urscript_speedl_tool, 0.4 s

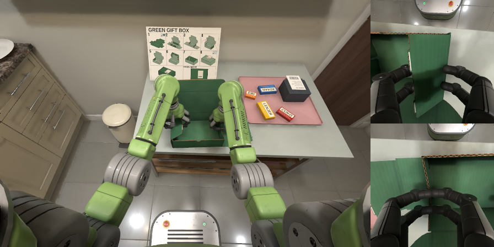R 169 705 436, 1 100 2, -100 1 -3, 0, tips 18 -6 128, 18 4 129, -18 5 129, -18 -5 130. L -38 674 429, 10 99 1, -99 10 -3, 32, tips 18 25 132, 18 -22 131, -18 -22 131, -18 24 131. Base. Head 0 57. Camera 766, 0 84 54, 100 0 0

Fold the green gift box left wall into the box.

speedl(in_tool([0.000, -0.001, 0.000, 0.00, 0.00, 0.00]), a=5) # right
rq_move(255) # right
set_thumb([0.000, 0.000, 0.000]) # right
set_index([0.000, 0.000, 0.000]) # right
set_middle([0.000, 0.000, 0.000]) # right
set_ring([0.000, 0.000, 0.000]) # right
speedl(in_tool([0.001, 0.079, -0.014, 0.00, 0.00, 0.00]), a=5) # left
rq_move(195) # left
set_thumb([0.003, 0.000, -0.001]) # left
set_index([0.000, 0.000, 0.000]) # left
set_middle([0.000, 0.000, 0.000]) # left
set_ring([0.000, 0.000, 0.000]) # left
set_base([0.000, 0.000, 0.000])
set_head([0.00, 0.00])
